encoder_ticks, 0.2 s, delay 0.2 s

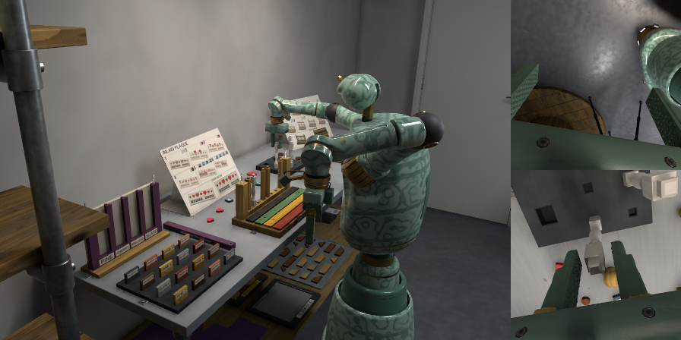R joints 101 60 -89 63 -128 114 71, 552 -511 148, 0 -1 -100, -97 25 0, 32. L joints 54 147 -56 117 153 -92 5, 176 563 275, 0 1 -100, 0 -100 -1, 110. Torso joints 279. Base. Camera 13 1641 839, 27 -90 -35, -96 -29 0
3202,2729,1039,2769,586,3340,2851,32,2657,3723,1412,3379,3787,1000,2104,110,279,0,0,2048

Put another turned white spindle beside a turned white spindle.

3200,2730,1039,2769,587,3338,2852,9,2657,3724,1412,3379,3787,1001,2104,110,279,0,0,2048
